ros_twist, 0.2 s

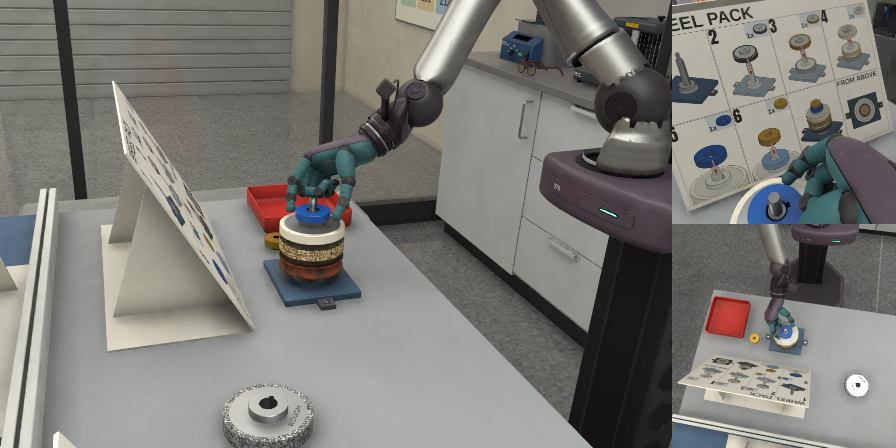R 568 -93 125, 45 48 -75, 73 -69 0, 39, tips 15 10 125, 15 84 126, 6 44 74, -10 41 66, -22 39 60. Base. Camera 935 792 504, -38 -84 -39, -92 40 5

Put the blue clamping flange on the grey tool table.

twist: {linear: {x: 0.000, y: 0.000, z: 0.000}, angular: {x: 0.00, y: 0.00, z: 0.00}}
gripper: {position: 0.033}
thumb: {thumb_x: 0.000, thumb_y: 0.018, thumb_z: 0.000}
index: {index_x: 0.000, index_y: -0.026, index_z: 0.000}
middle: {middle_x: 0.000, middle_y: 0.000, middle_z: 0.000}
ring: {ring_x: 0.000, ring_y: 0.000, ring_z: 0.000}
little: {little_x: 0.000, little_y: 0.000, little_z: 0.000}
cmd_vel: {linear: {x: 0.000, y: 0.000}, angular: {z: 0.00}}
